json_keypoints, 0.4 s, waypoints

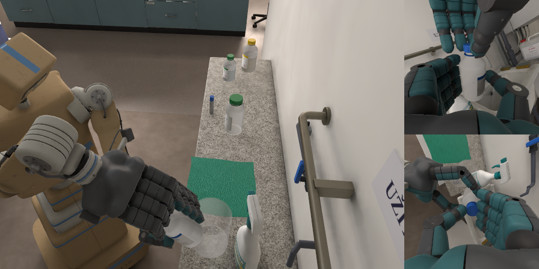R 709 103 1166, 32 46 -83, 79 36 50, 22, tips 0 -25 178, 43 23 183, 14 23 183, -14 23 183, -43 23 183. L 726 144 1095, 96 3 28, 16 -89 -44, 55, tips 0 45 180, 43 -36 183, 14 -36 183, -14 -36 183, -43 -36 183. Camera 1040 -38 1735, -55 45 -70, 64 77 0
{"right": {"points": [671.4, 48.8, 1265.9, 692.8, 95.8, 1155.6, 726.1, 110.9, 1176.5], "thumb": [0.0, -24.7, 178.3], "index": [42.7, 23.2, 182.7], "middle": [14.2, 23.2, 182.7], "ring": [-14.2, 23.3, 182.7], "little": [-42.7, 23.2, 182.6]}, "left": {"points": [611.2, 139.7, 1061.0, 732.2, 110.8, 1078.8, 720.2, 176.8, 1111.4], "thumb": [0.0, 44.7, 179.7], "index": [42.7, -35.7, 183.0], "middle": [14.2, -35.8, 183.0], "ring": [-14.2, -35.7, 183.0], "little": [-42.7, -35.7, 183.0]}}

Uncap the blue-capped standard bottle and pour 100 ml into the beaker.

{"right": {"points": [670.1, 49.7, 1268.1, 705.9, 94.0, 1161.6, 712.0, 116.0, 1176.3], "thumb": [0.0, -3.8, 170.3], "index": [42.7, 15.2, 180.4], "middle": [14.2, 14.0, 179.4], "ring": [-14.2, 14.1, 179.4], "little": [-42.7, 15.2, 180.4]}, "left": {"points": [610.6, 139.9, 1059.7, 730.2, 117.1, 1081.2, 720.7, 169.8, 1107.3], "thumb": [0.0, 17.3, 172.8], "index": [42.7, -23.9, 180.4], "middle": [14.2, -24.0, 180.4], "ring": [-14.2, -24.0, 180.4], "little": [-42.7, -23.9, 180.4]}}
